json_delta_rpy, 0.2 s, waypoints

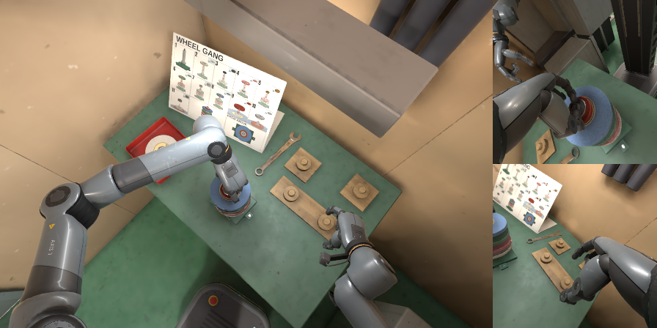R 563 -97 229, -7 23 -97, 96 28 0, 48, tips 17 2 124, 27 90 125, 6 44 75, -13 40 67. L 524 203 183, 0 1 -100, 37 93 1, 7, tips 20 -29 107, 25 -61 108, 6 -45 63, -14 -43 56. Base. Camera 351 18 1076, 28 20 -94, 53 -85 -2

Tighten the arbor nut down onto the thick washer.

{"right": {"position": {"x": 1.1, "y": -0.6, "z": -1.1}, "rotation": {"roll": 0.0, "pitch": 0.1, "yaw": 0.0}, "thumb": {"thumb_x": 0.1, "thumb_y": 0.0, "thumb_z": 0.0}, "index": {"index_x": 0.0, "index_y": -0.2, "index_z": -0.4}, "middle": {"middle_x": 0.0, "middle_y": 0.1, "middle_z": -0.6}, "ring": {"ring_x": 0.0, "ring_y": -0.8, "ring_z": -0.5}}, "left": {"position": {"x": 1.4, "y": -3.1, "z": -3.2}, "rotation": {"roll": 0.0, "pitch": -0.1, "yaw": -11.4}, "grip": 0.00, "thumb": {"thumb_x": -2.6, "thumb_y": -11.7, "thumb_z": -4.6}, "index": {"index_x": -1.0, "index_y": 8.7, "index_z": -4.2}, "middle": {"middle_x": 0.0, "middle_y": 0.2, "middle_z": 0.6}, "ring": {"ring_x": 0.2, "ring_y": 0.4, "ring_z": 0.0}}, "base": {"forward": 0.0, "left": 0.1, "turn_left": 0.0}}
